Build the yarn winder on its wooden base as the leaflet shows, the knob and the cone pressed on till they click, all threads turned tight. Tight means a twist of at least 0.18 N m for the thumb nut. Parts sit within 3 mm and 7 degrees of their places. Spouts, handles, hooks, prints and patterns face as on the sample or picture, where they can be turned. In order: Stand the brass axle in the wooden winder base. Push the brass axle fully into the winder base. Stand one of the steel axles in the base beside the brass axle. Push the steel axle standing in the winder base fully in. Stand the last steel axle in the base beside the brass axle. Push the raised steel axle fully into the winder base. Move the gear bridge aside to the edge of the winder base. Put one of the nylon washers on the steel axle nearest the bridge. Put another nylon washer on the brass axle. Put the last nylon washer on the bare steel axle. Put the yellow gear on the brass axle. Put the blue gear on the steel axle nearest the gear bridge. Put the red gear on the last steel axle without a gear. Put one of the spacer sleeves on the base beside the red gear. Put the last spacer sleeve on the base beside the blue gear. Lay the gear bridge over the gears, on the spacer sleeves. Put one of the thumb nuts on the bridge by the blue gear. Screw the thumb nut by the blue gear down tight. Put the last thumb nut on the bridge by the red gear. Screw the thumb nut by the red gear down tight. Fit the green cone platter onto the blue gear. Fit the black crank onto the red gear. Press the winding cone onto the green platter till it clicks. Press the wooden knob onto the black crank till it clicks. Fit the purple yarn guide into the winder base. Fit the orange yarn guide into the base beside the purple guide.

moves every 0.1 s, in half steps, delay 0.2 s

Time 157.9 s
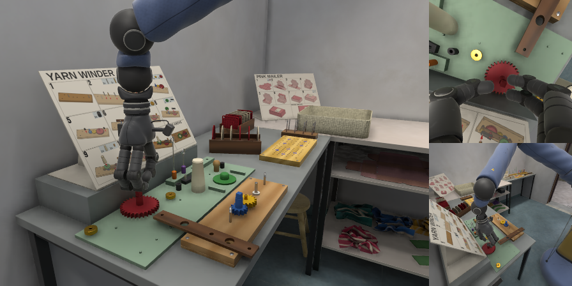C517 R454582406501600495481495402022t500477658i515521660m485521660e552440395

hold
R501496497501500502500
hold
R499506498
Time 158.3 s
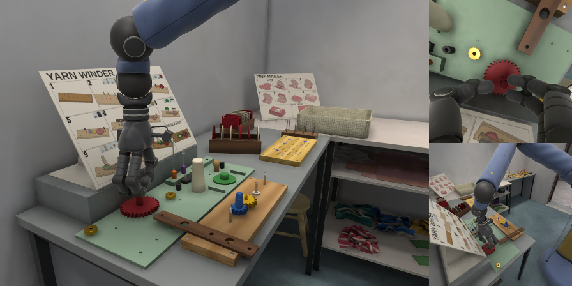C517 R453585406500600496480496402022t500477658i515521660m485521660e551442395

R498520494
R497530493502500499500
R498526494
R499514498
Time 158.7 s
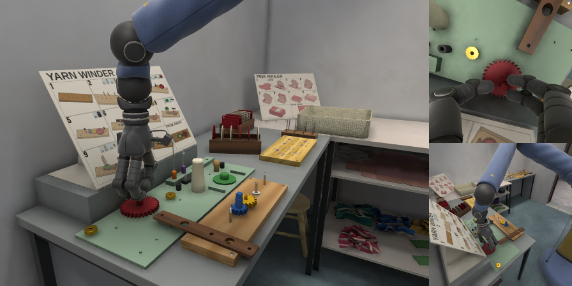C517 R453588406500600496480496402022t500477658i515521660m485521660e550443396

R501504497
R503498497
Rt500504500i500495500m500496500
Rm500495500
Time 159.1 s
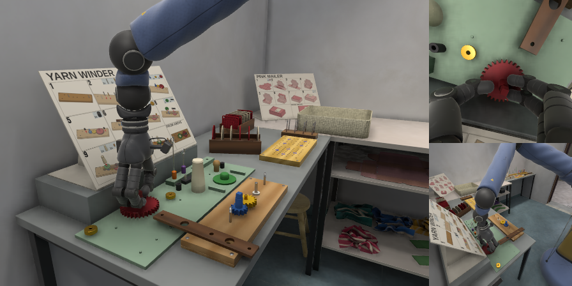C517 R453591406500600496480496402022t500477658i515521660m485521660e548445396

Rt500504500i500494499m500495500
Rt500503501i500494500m500495500
Rt500503500i500495500m500495500
Rt500503500i500495500m500495500
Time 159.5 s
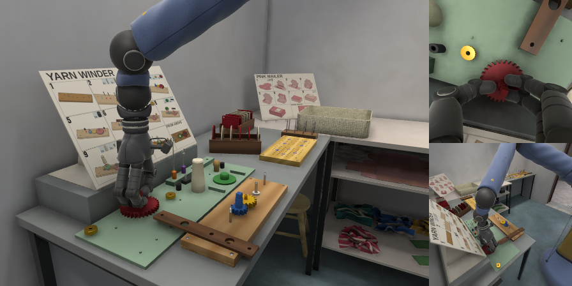C517 R453591406500600496480496402013t500481658i515516660m485517660e548445396

Rt500504500i500495500m500495500
Rt500499500i500499500m500499500
Rt500504497i500497498m500497498
Rt500508494i500494495m500494495
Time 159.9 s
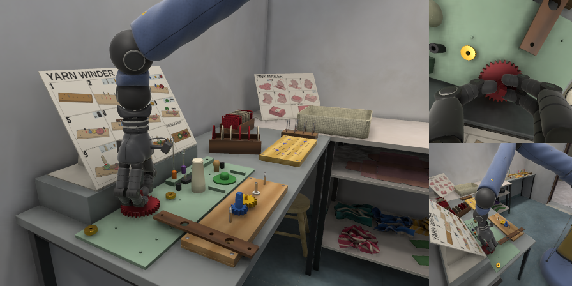C517 R453591406500600496480496402005t500483659i515511661m485512661e548445396

Rt500512493i500491495m500491495
Rt500510494
Rt500510495i500491496m500491496
hold
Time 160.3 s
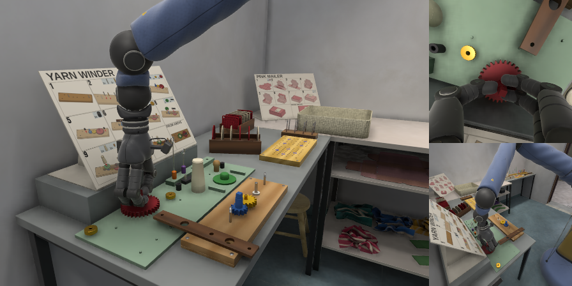C517 R453592406500600496480496402003t500485657i515510659m485511659e548445396

hold
R501484497
R504472499500502500500
R515456501500510500500
R529448502500518500500
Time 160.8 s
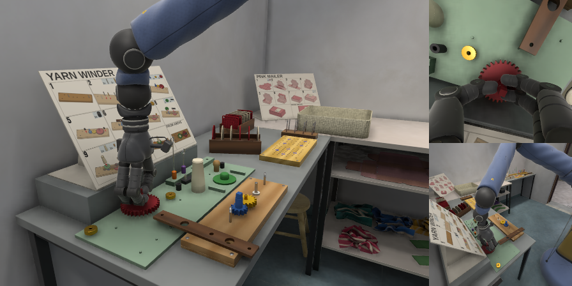C517 R453590406500600496480496402002t500485658i515510659m485510659e548444396

R547448505501526502500
R565454507500534500500
R570464509499536498500
R568472508499536498500
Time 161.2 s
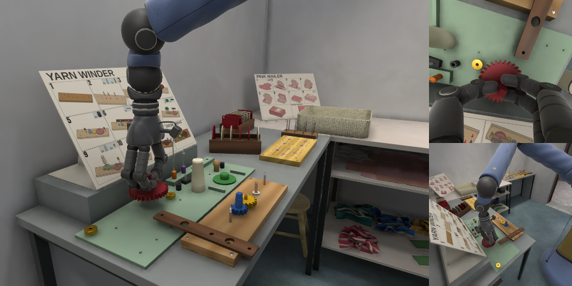C517 R460580407498600497465496406002t500485658i515510659m485510659e558441397

R563480508499536498500
R560482507500536500500
R560482507500538500500
R559482507499538498500
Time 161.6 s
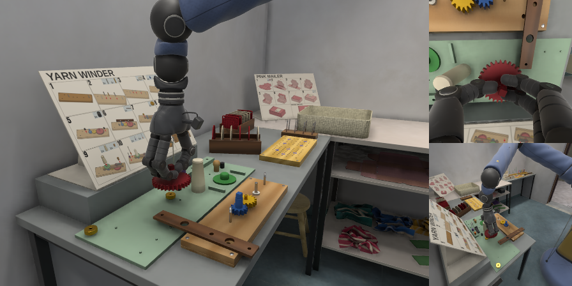C517 R474575410497600497441496419002t500485658i515510659m485510659e576443399

R556482506499536498500
R556484506501536497500e561534508
R556484506501538497500e559536507
R556484506499538498500e555516498
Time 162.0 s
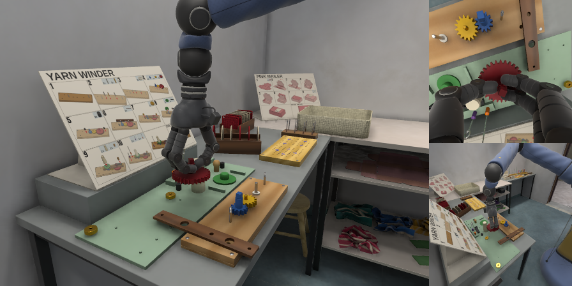C517 R487572412496600498422496438002t500485658i515510659m485510659e592448401

R556482506499536498500e550498491
R556482506501536497500e548488486
R558484505502536499500e549486483
R559486507500536500500e554498485
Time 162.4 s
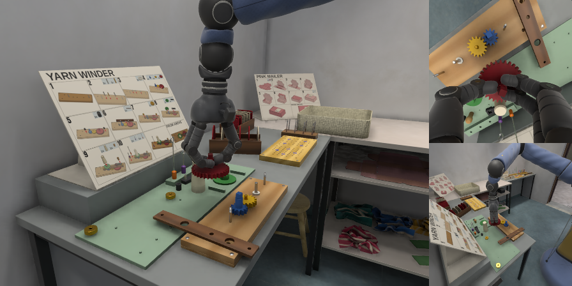C517 R499569414496600499408496462002t500485658i515510659m485510659e605452401

R563488508499536498500e553490482
R568494508499536498500e550486479
R570502509499536498500e545470472
R572514508499536498500e546476474
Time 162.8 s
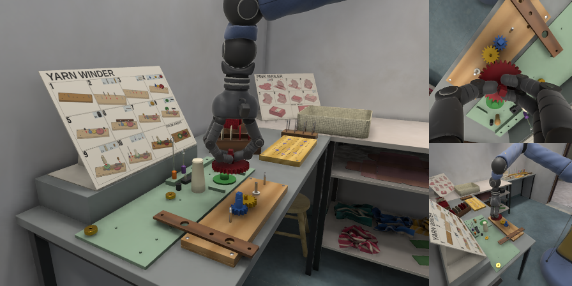C517 R512567416496600500401496488002t500485658i515510659m485510659e618450397

R561530508502532499500e540504487
R545544504502526499500e529526502
R524544501499516498500e510528509
R508530499499508498500
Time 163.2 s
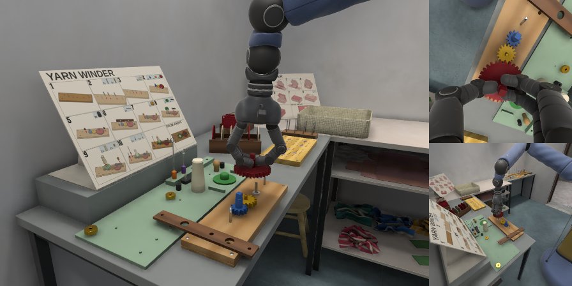C517 R526572418496600501401496513002t500485658i515510659m485510659e628446392

R501514497
hold
hold
hold
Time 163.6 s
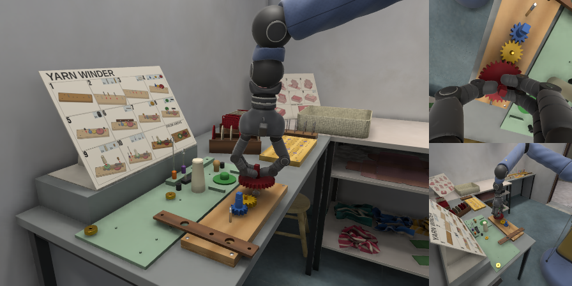C517 R528578419497600501402497519002t500485658i515510659m485510659e629450393

R502496499
R501498502501498504500
R501498504502496506500
R503498501
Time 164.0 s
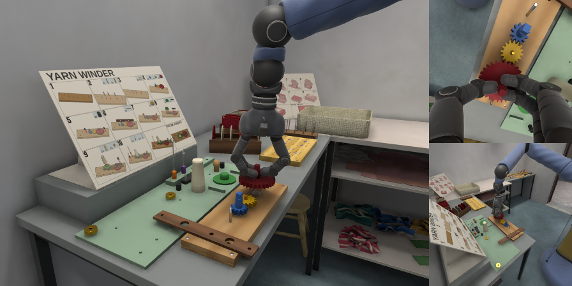C517 R528578419497600501402497519002t500485658i515510659m485510659e629450393

R502500499
R499502498
R499502498
R501504497
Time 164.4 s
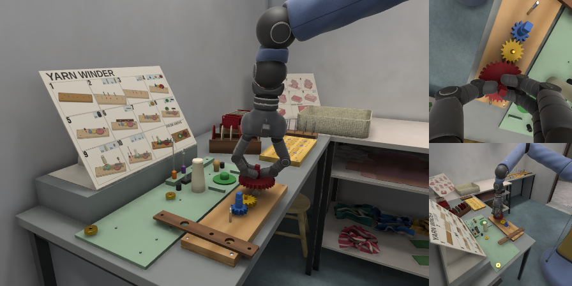C517 R528579420495600502402494517002t500485658i515510659m485510659e631451392

R501506497
R501508497
R501508497
R501506497
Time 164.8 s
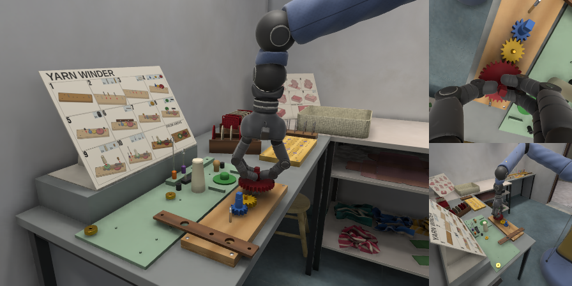C517 R528581420495600502402494517002t500485658i515510659m485510659e630452393

R501504497
R501502497
R501502497
R501502497
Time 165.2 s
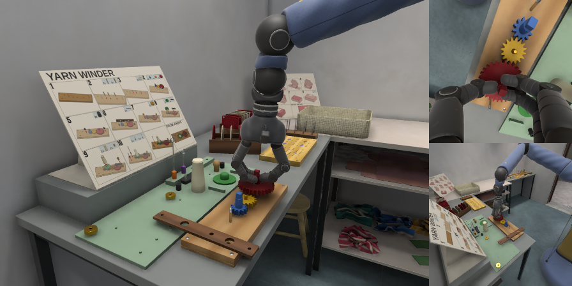C517 R528583420495600502402494517002t500485658i515510659m485510659e630453394

R501502497
R502504499
R502506499
R501508497
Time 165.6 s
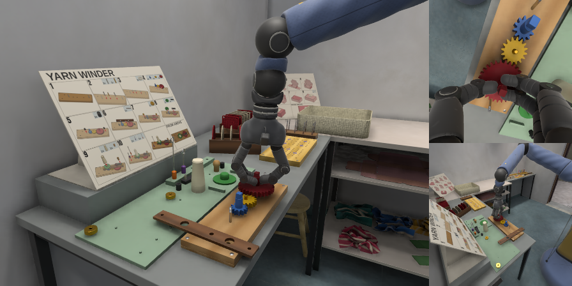C517 R528584420495600502402494517002t500485658i515510660m485510659e630454394

R501506497
R501504497
R501502497
hold
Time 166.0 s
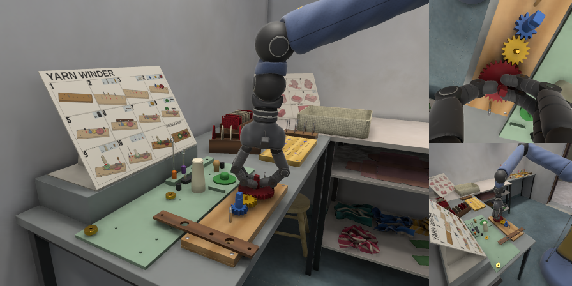C517 R528586420495600502402494517002t500485658i515510660m485510659e630455395

Ri500491495
hold
hold
R501496497
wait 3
Rt500506497i500494497m500495498
Rt500501500i500499500m500499500
Rt500499500i500501500m500501500
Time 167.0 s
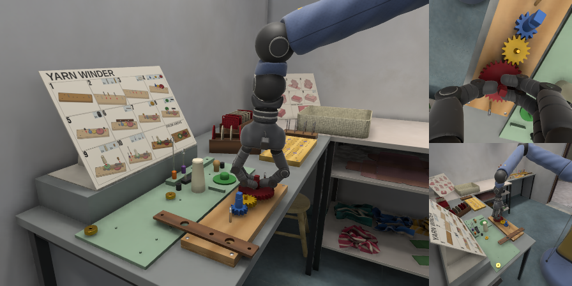C517 R528587420495600502402494517002t500485658i515509659m485510659e630455395

R501498497t500498500i500502500m500502500
Rt500497499i500503499m500503499
Rt500494500i500508499m500507499
Rt500493500i500511500m500510500
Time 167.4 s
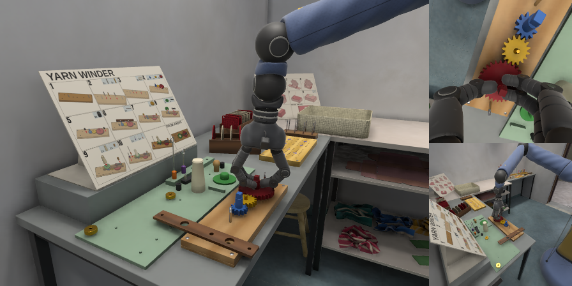C517 R528586420495600502402494517006t500483658i515512660m485513660e630455395

Rt500496501
Ri500504501m500503501
hold
R499492498t500501500i500499500
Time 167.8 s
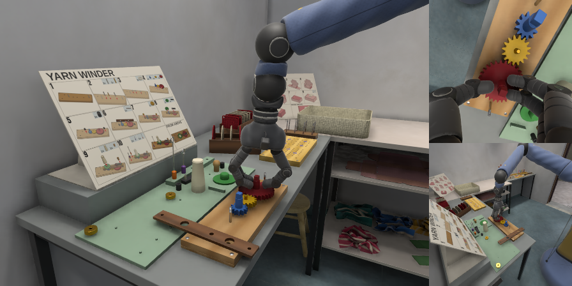C517 R528587420495600502402494517023t500477658i515522660m485522660e630455395

R499484498i500499500
R501470497
R502454499
R496444512500502500500
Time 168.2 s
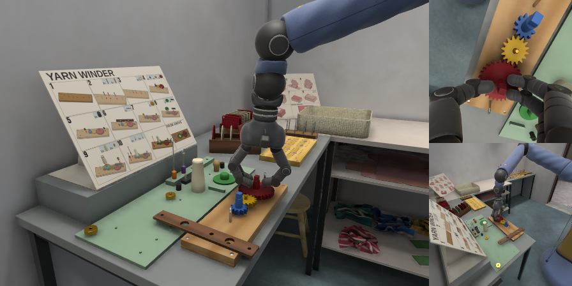C517 R528585420495600502402494517021t500477658i515521660m485521660e630455395

R486444536503506501500
R476458561503510501500
R470478583504512500500t500502499i500498499m500498499e462510519
R465496593507514502500t500501500i500499500m500499500e452518525
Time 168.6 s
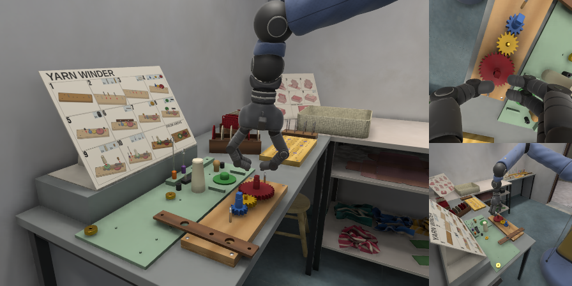C517 R526574425494600503402493520021t500478658i515521660m485521660e630450393

R464506595507516502500t500502499i500498499m500498499e449522528
R466508590509518501500t500504499i500497499m500496499e451532530
R469508585509516501500t500499500i500500501m500500501e455536528
R471508584510516503500t500499501i500500501e451526523
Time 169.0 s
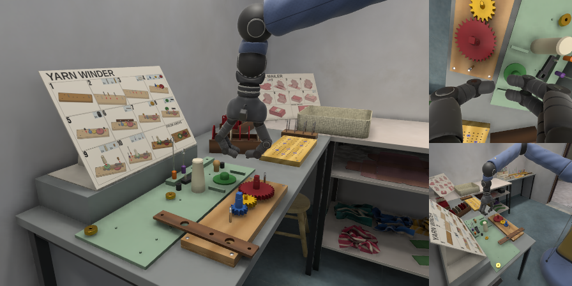C517 R519574445494600506405493530018t500479658i515520659m485520659e621453397

R471510580510514503500i500501501m500501501
R473514579509514501500e433502515
R473524573507512502500e428496513
R475538563507510502500e432506513
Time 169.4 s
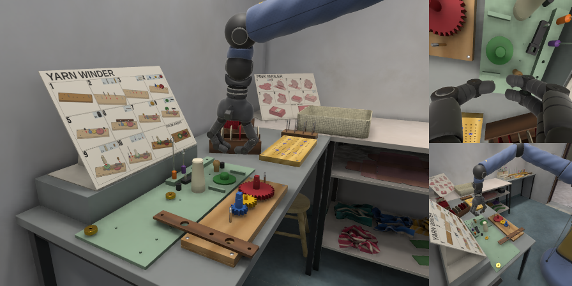C517 R512577463495599512409490540018t500479658i515519660m485519660e610456401

R485542544507508502500
R494538524
R500524506
R499508498
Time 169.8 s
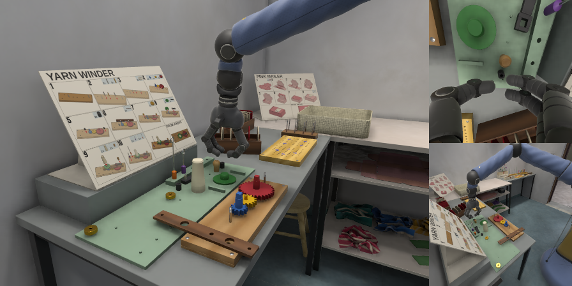C517 R507585475496599515412489546018t500479658i515519660m485519660e596456404

hold
hold
hold
R500510496
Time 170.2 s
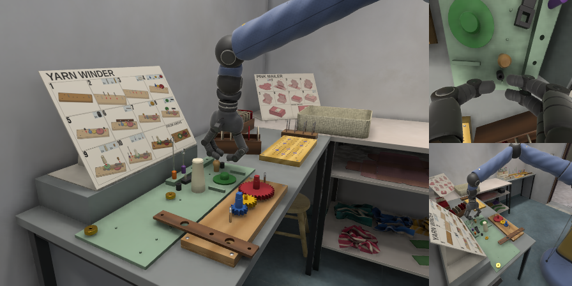C517 R507588476495599516412488545018t500479658i515519660m485519660e596458405

R498522494502502499500
R499526496
R499518496
R501508497
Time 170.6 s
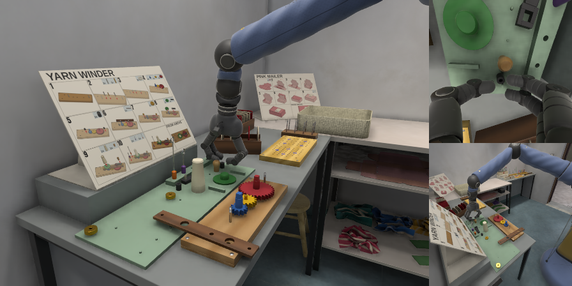C517 R507591475496599517412488546018t500479658i515519660m485519660e595459405

hold
hold
Rt500505500i500495500m500495500
hold
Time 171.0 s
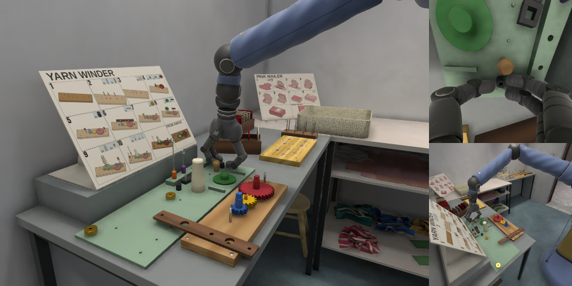C517 R506594476496598517412488546018t500479658i515519660m485519660e594460406

Rt500505500i500495500m500495500
Rt500503500i500495500m500495500
Rt500498500i500500499m500495500
Rm500495500
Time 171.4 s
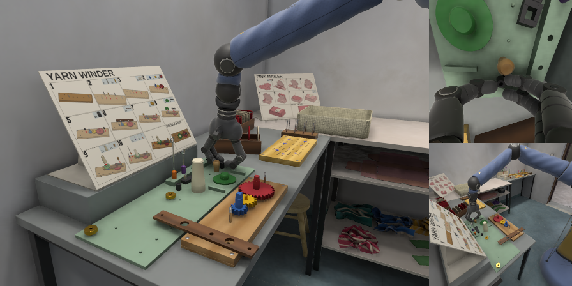C517 R506594476496598517412488546009t500484659i515515660m485514660e594460406

Ri500501500m500495500
Rt500503499i500497500m500499499
Rt500506498i500495499m500499498
Rt500508497i500493497m500498497
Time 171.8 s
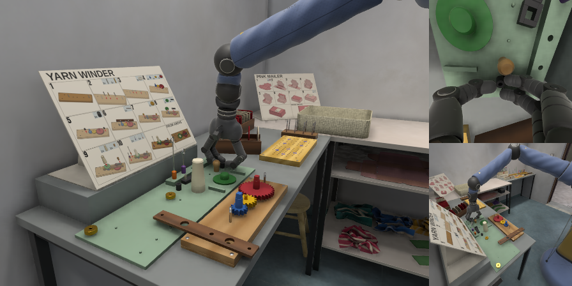C517 R506594476496598517412488546008t500482659i515516660m485508660e594460406

Rt500506497
Rt500506497i500493497m500498499
hold
Rm500499500
hold
R503490497
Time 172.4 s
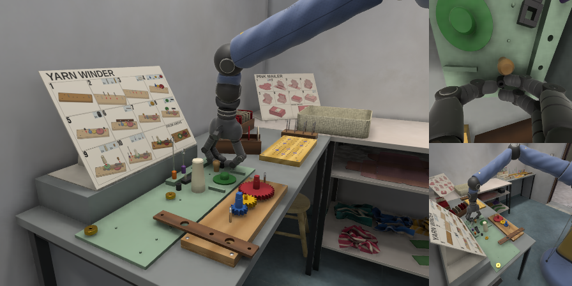C517 R507594476496598517412488546003t500484659i515515660m485506657e594460406

R503480497
R503464492
R508448486500502500500
R516438475500504500500e528492494
R526440462499506498500e545500493
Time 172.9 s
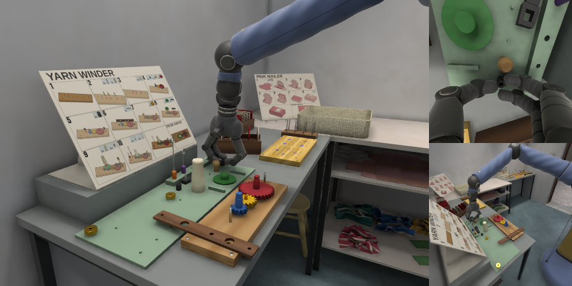C517 R507590475495598517412488546003t500484659i515515661m485506657e596459405

R535446452499508498500
R537458447499510498500e549498489
R540468442499508498500e540476482
R543476438499508498500e530448471
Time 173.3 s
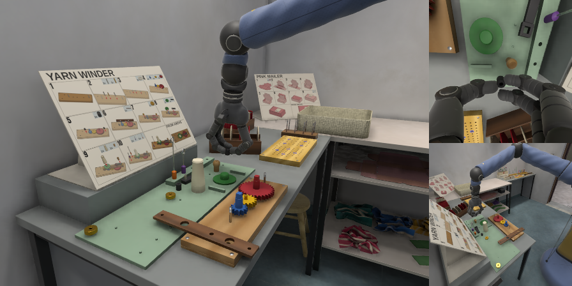C517 R512579469496598517414488550003t500484659i515515661m485506657e607458403

R552476428499512498500e522416457
R561478418498512501500e523406448
R565484413498512501500e538430453
R564496415498512501500e549468466
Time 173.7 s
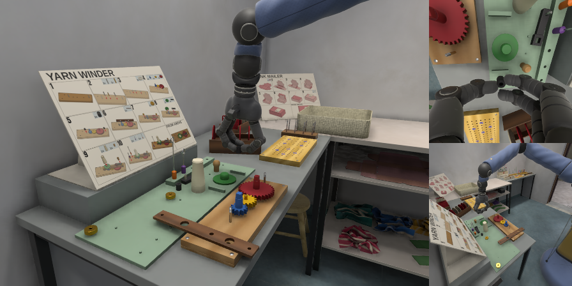C517 R521573456498598518418488555003t500485659i515515661m485506657e615447396

R552516430497508499500
R537532447497506499500
R520536469
R509530484
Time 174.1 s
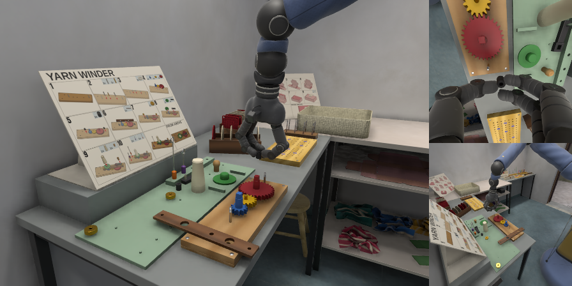C517 R534573439498598518422487562003t500485659i515515661m485506657e625436387

R502514495
hold
R501496497
hold
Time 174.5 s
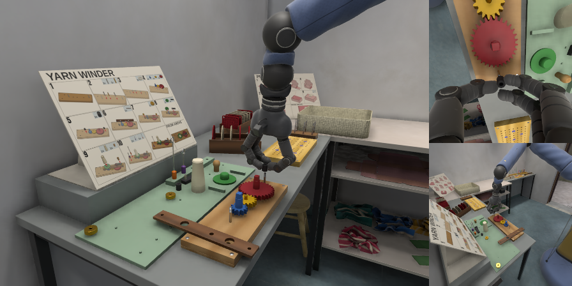C517 R536580436499598517423488563003t500485659i515515661m485506657e626439388

hold
R502498499494502500500
R502498499486502503500
R503500501486500503500
R503502501490500502500
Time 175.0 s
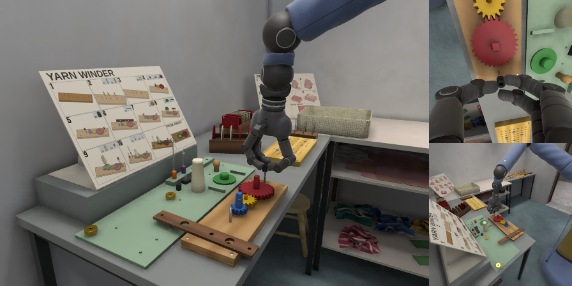C517 R537580435499599516424489564003t500485659i515515661m485506657e626439388

R502502499494500500500
R500502496
R501502497
R501502497
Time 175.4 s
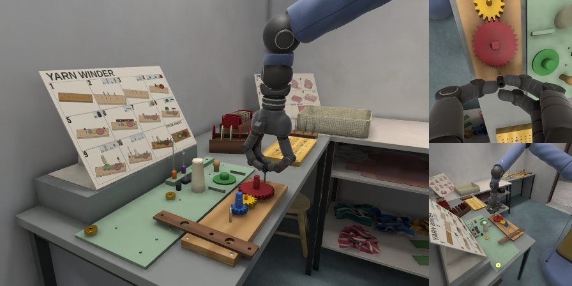C517 R537581436498600508424493565003t500485659i515515661m485506657e627441389

R501502497
R501504497
R501506497
R499506498
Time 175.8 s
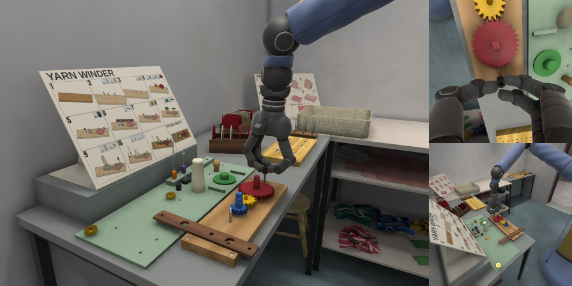C517 R537582436498600507424494565003t500485659i515515661m485506657e627442390

R499506498
R501508497
R500510496
R500508496
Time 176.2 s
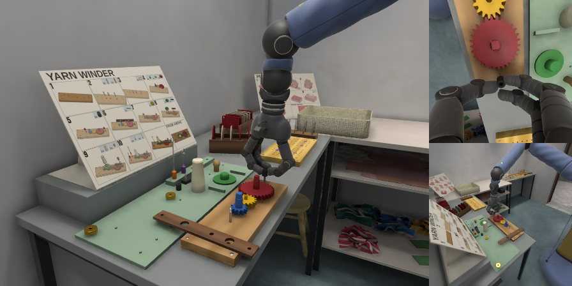C517 R537584436498600507424494565003t500485659i515515661m485506657e627443391

R501508497
R501508497
R499508498
R499508498
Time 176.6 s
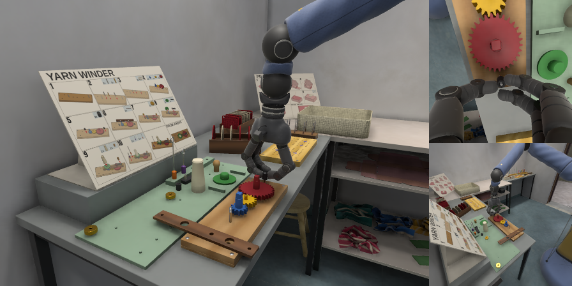C517 R537586436498600507424494565003t500485659i515515661m485506657e626445392

R501508497
R501508497e494508507
R501508497
R501506497
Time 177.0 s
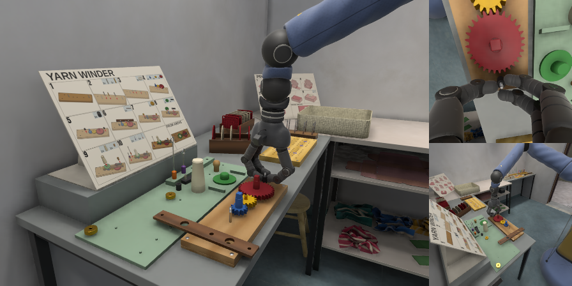C517 R537589436498600507424494565003t500485659i515515661m485506657e626447393

R501504497
R501502497
hold
R501496497
